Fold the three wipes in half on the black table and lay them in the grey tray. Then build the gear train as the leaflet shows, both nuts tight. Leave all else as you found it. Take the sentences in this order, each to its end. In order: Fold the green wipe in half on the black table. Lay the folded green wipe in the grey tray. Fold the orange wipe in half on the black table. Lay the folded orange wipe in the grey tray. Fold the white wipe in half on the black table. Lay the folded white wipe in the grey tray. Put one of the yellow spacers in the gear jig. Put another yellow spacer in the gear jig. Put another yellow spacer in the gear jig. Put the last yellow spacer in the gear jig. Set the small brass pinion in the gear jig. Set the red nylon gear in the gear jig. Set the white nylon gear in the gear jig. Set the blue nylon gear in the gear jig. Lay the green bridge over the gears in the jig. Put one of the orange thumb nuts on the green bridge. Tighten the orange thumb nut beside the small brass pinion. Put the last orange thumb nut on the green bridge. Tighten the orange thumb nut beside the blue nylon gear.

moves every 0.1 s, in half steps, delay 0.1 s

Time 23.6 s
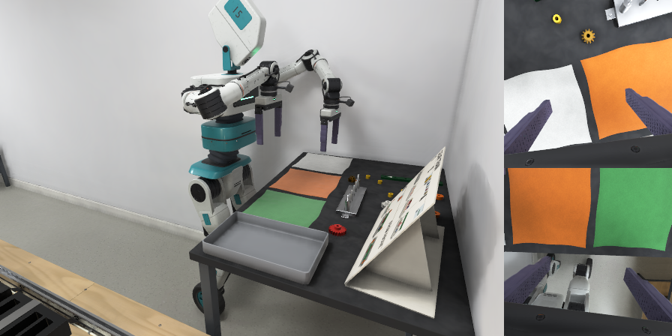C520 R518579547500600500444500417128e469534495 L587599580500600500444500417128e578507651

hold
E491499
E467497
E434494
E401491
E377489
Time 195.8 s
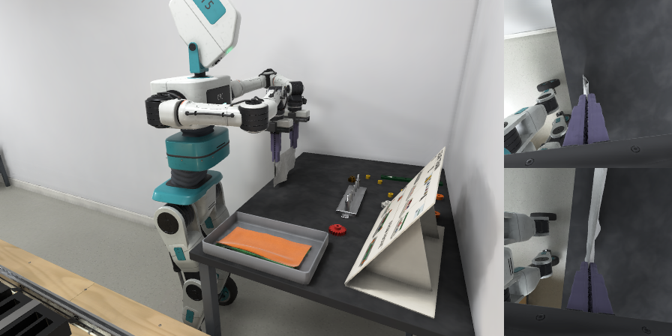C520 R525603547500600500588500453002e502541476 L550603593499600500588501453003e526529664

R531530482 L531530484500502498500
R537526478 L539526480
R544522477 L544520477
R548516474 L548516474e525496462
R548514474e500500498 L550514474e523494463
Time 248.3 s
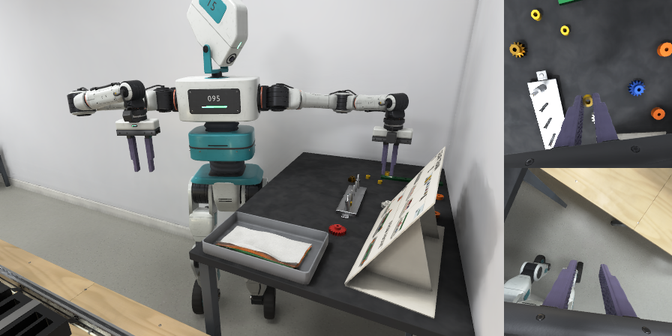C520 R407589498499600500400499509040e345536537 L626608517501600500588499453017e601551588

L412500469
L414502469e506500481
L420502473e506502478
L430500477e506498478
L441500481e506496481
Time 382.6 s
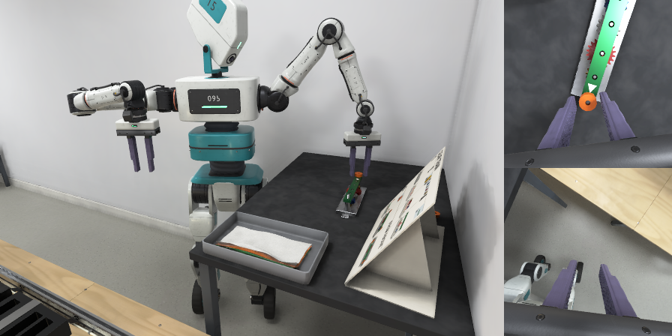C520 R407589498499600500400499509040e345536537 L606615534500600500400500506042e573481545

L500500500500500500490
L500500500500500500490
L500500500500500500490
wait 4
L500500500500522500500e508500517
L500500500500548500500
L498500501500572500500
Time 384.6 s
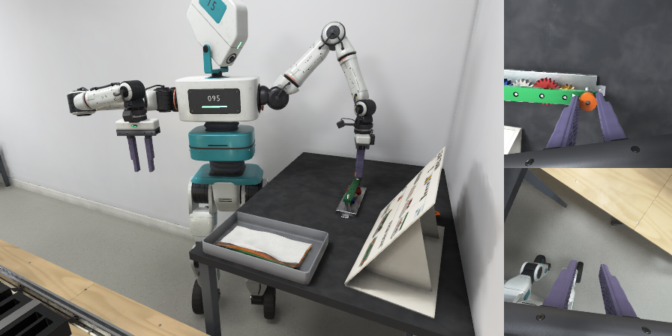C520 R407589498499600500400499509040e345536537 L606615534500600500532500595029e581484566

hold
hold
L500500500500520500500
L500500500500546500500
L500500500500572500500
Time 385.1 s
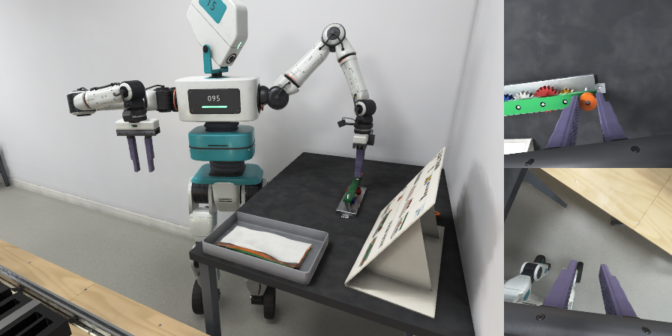C520 R407590498499600500400499509040e345536537 L606615534500600500550500587029e583486569

L500500500500590500500
L500500500500598500500
L500500500500600500500
L500500500500602500500
L500500500500602500500
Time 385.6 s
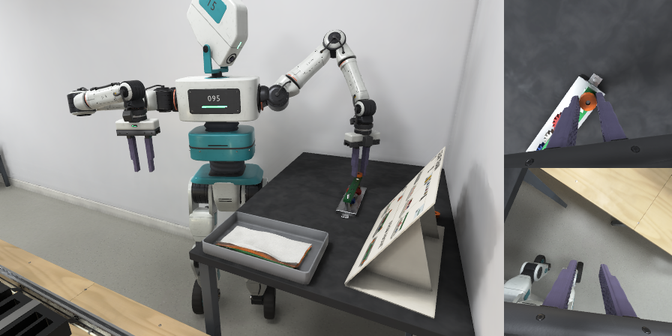C520 R407589498499600500400499509040e345536537 L606615534500600500598500518029e586491579

L500500500500602500500
L500500500500598500500
L499500498500580500500
L499500498500556500500
L500500500500530500500
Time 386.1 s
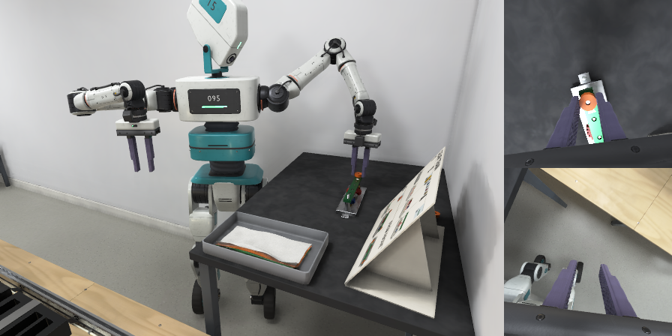C520 R407589498499600500400499509040e345536537 L606615534500600500578500438029e589497587

hold
hold
L499500498500522500500
L499500498500546500500
L499500498500570500500
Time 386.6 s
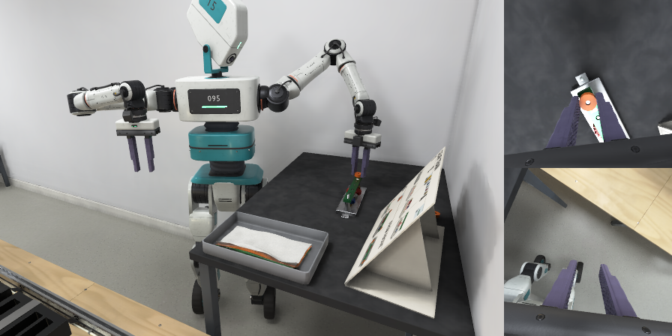C520 R407589498499600500400499509040e345536537 L606615534500600500564500423029e589498588

L500500500500590500500
L500500500500600500500
L500500500500602500500
L500500500500602500500
L499500498500602500500e504522519
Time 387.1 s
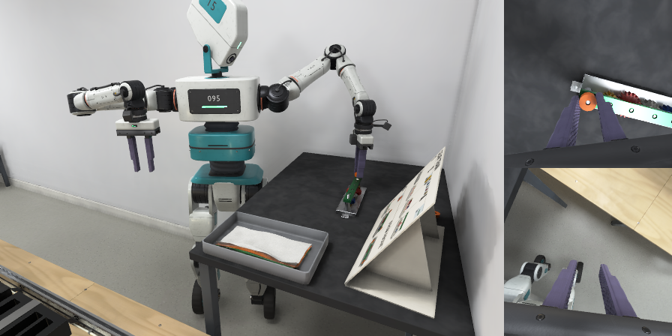C520 R407589498499600500400499509040e345536537 L606616534500600500483500401029e590503592

L500500500500602500500
L498500501500598500500
L498500501500580500500
L500500500500558500500
L500500500500530500500
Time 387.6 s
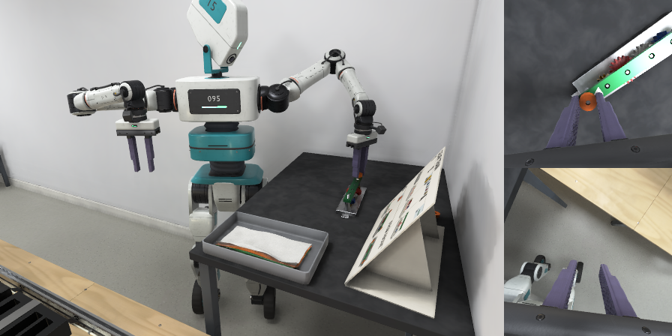C520 R407589498499600500400499509040e345536537 L606616534500600500418500443029e591508596

hold
L500500500498502501500
hold
hold
L500500500500500500514
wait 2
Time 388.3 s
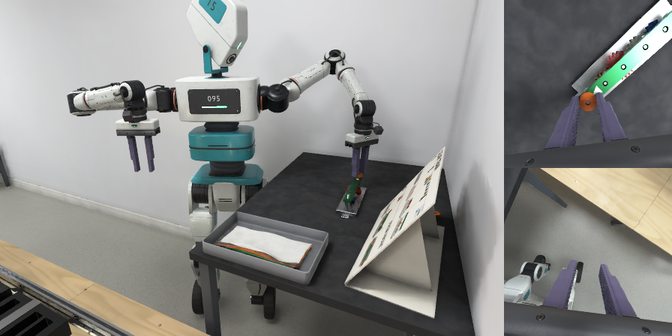C520 R407589498499600500400499509040e345536537 L606616534500600500410500456029e592508596

hold
hold
hold
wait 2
L500500500500476500500
L500500500500450500500
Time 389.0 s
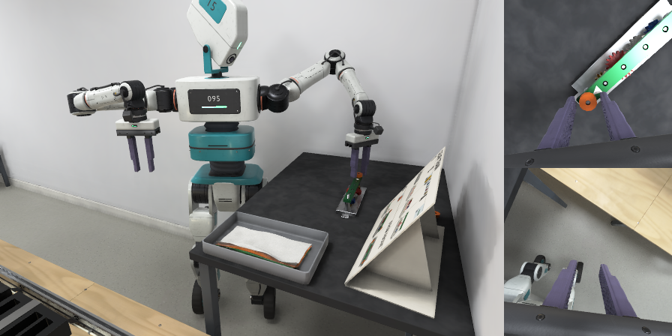C520 R407589498499600500400499509040e345536537 L606616534500600500411500454043e592508596

L500500500500424500500e498492497
L500500500500402500500
L498500501500392500500
L500500500500392500500
L499500498500392500500
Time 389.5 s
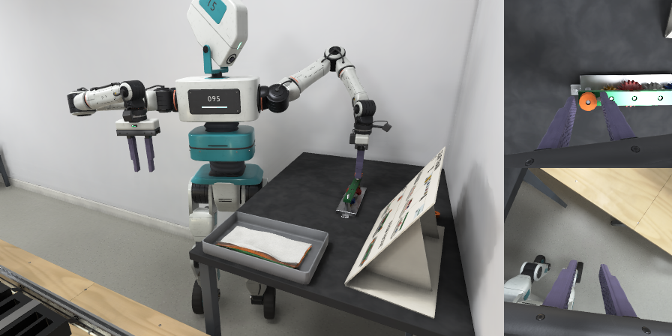C520 R407589498499600500400499509040e345536537 L606616534500600500475500403043e591505594

L500500500498390501500
L500500500498390501500
L500500500500392500500e495480484
L500500500500392500500
L500500500500392500500
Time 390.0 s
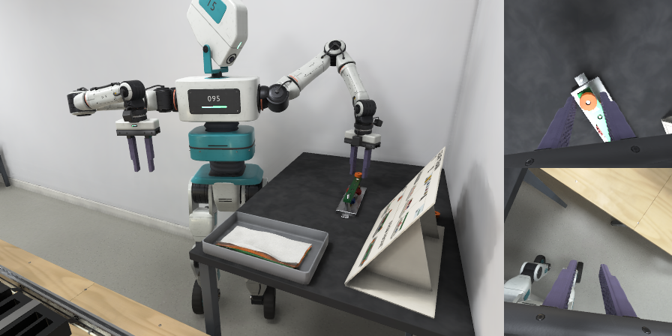C520 R407589498499600500400499509040e345536537 L606616534500600500570500428043e589499589

L500500500500392500500
L499500498500392500500
L499500498500392500500
L500500500500392500500
L500500500500390500500
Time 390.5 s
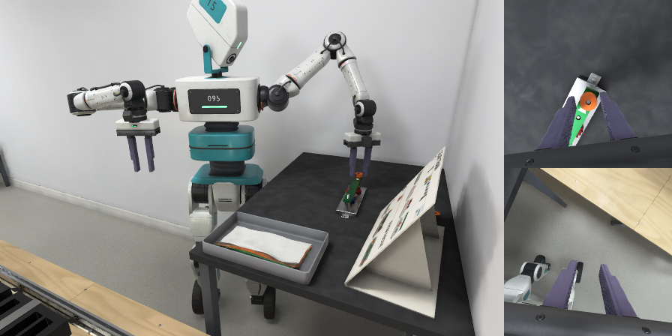C520 R407589498499600500400499509040e345536537 L606616534500600500599500512043e587492580

L500498500500390500500
L500498500500392500500
L500500500500392500500e486480461
L500502500500392500500
L500500500500392500500
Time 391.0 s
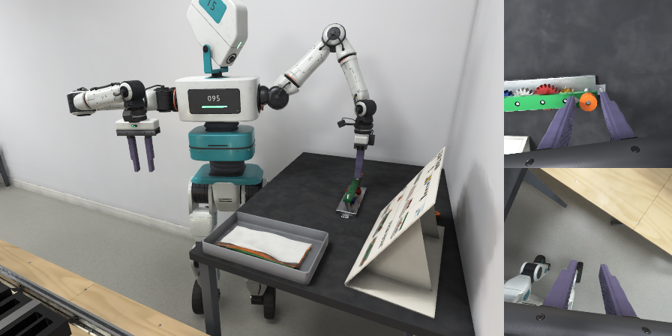C520 R407589498499600500400499509040e345536537 L606616534499600500540500592043e583486569

L500500500500392500500
L500500500500392500500
L500500500500392500500
L500500500500394500500
L500500500500394500500
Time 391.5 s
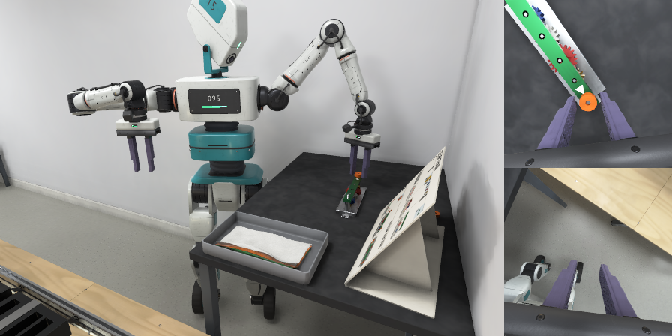C520 R407589498499600500400499509040e345536537 L606616534500600500434500575043e578482557

L500500500500396500500
L500500500500414500500e488498474
L500500500500440500500
L500500500501468502500
hold
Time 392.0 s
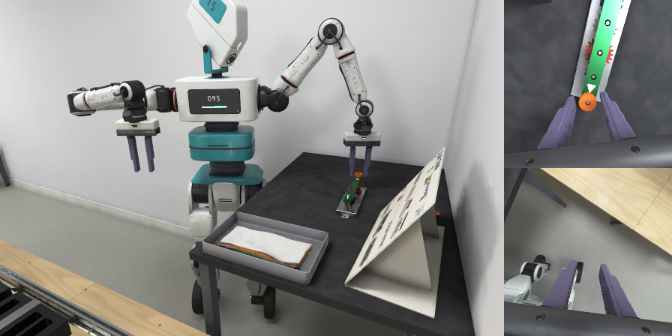C520 R407589498499600500400499509040e345536537 L606616534500600500400500507043e574481548

hold
hold
L500500500499500498460
L500500500500500500460
L500498500500500500460
hold
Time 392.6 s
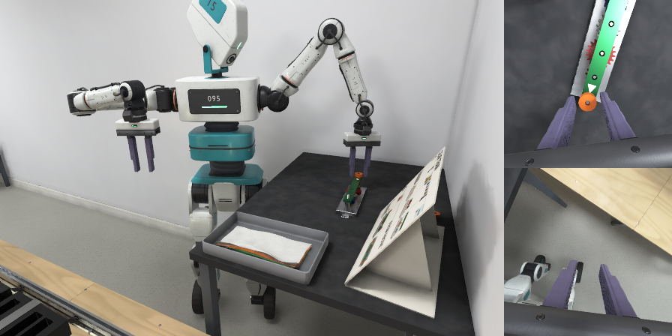C520 R407589498499600500400499509040e345536537 L606616534500600500400500506043e574481547

L500500500500500500468
hold
hold
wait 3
L498500501500540500500
L498500501500578500500
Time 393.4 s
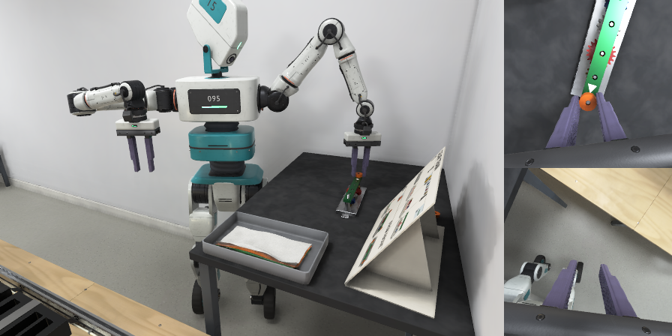C520 R407589498499600500400499509040e345536537 L606616534500600500400500509029e574481547

L498500501500592500500
L500500500500592500500
L500500500500592500500
L500500500500590500500
L500500500500590500500
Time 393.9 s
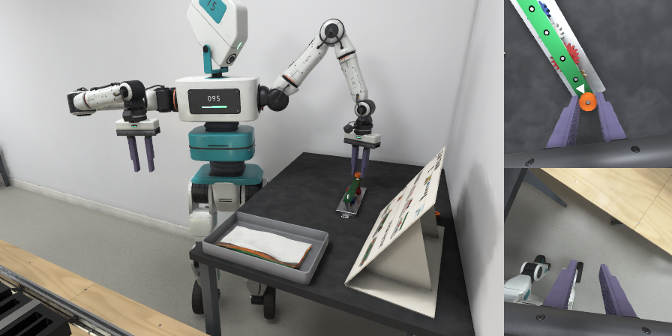C520 R407589498499600500400499509040e345536537 L606616534500600500436500577029e577482555

L500500500500586500500e517510542
L500500500500554500500
hold
hold
L500500500500538500500
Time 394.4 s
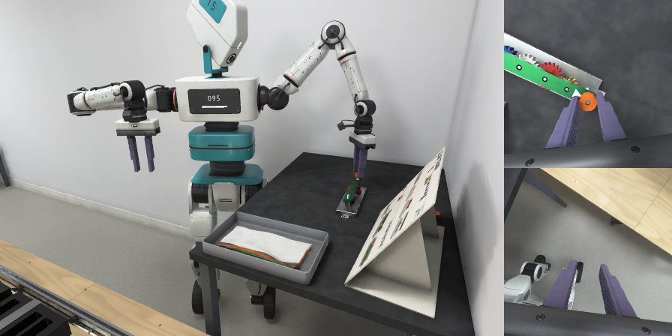C520 R407589498499600500400499509040e345536537 L606616534500600500489500599029e580483563

L500500500500576500500
L500500500500590500500
L500500500500592500500
L500500500500592500500
L500500500500592500500
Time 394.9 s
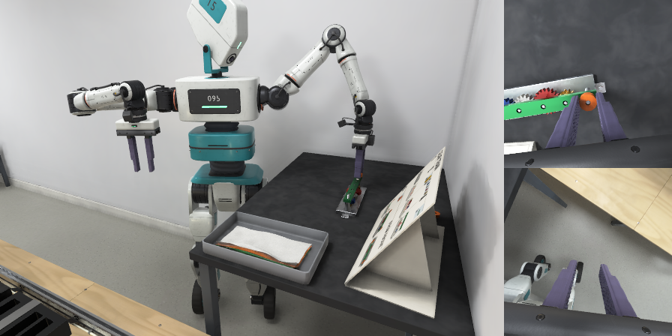C520 R407589498499600500400499509040e345536537 L606616534500600500557500582029e583486571

L500500500500592500500
L500500500500586500500
L500500500500554500500
L500500500500522500500
hold
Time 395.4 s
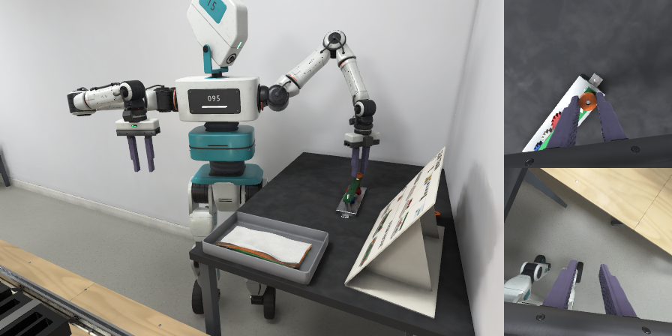C520 R407589498499600500400499509040e345536537 L606616534500600500596500529029e586491579

hold
L500500500500510500500
L500500500500520500500
L500500500500524500500
L500500500500522500500
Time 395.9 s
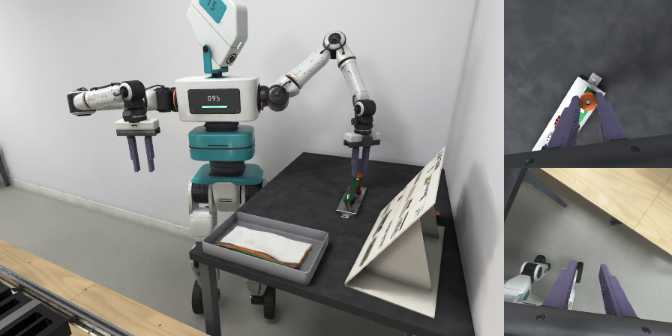C520 R407589498499600500400499509040e345536537 L606616534500600500598500522028e587492580

L498500501500516500500
hold
hold
hold
L500500500500512500500
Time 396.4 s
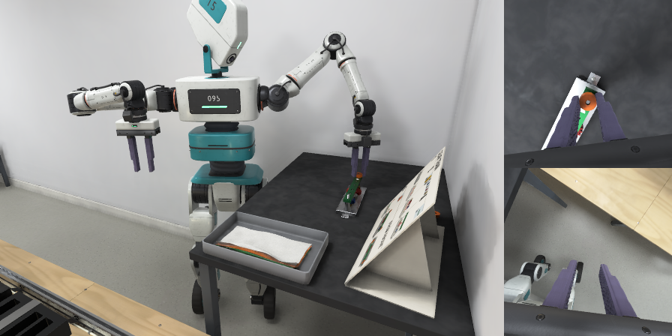C520 R407589498499600500400499509040e345536537 L606616534500600499599500512028e587492581

L500500500500520500500
L500500500500526500500
L500500500500526500500
L500500500500518500500
hold
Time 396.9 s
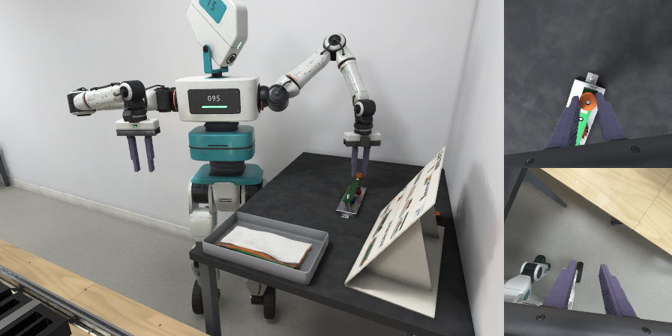C520 R407589498499600500400499509040e345536537 L606616534500600499600500497028e587493583

hold
L500500500500514500500
L500500500500522500500
L500500500500526500500
L500500500502526499500
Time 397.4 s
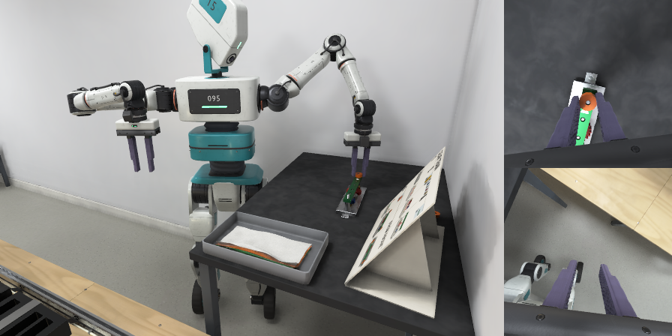C520 R407589498499600500400499509040e345536537 L606616534500600499599500487028e587494583

L499500498502520499500
hold
hold
hold
L499500498498518501500
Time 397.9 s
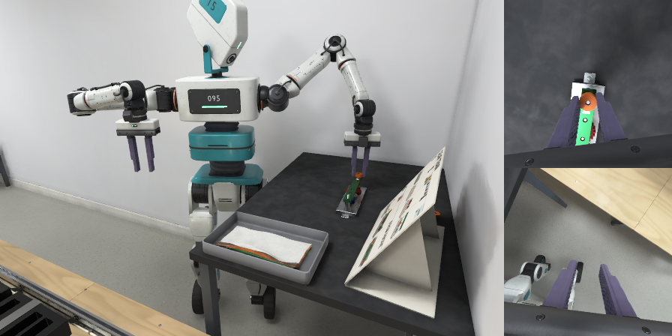C520 R407589498499600500400499509040e345536537 L606616534500600500598500478028e588494584

L499500498498530501500
L500500500500536500500
L498500501500534500500
L500500500500524500500
hold
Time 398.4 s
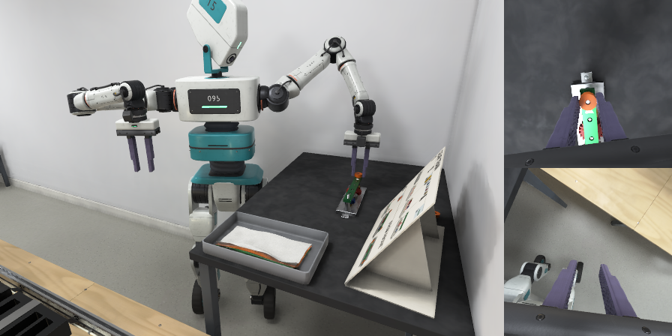C520 R407589498499600500400499509040e345536537 L606616534500600499590500456029e588496586

hold
hold
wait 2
L500502500500516500500
L500502500500528500500
L500500500500534500500
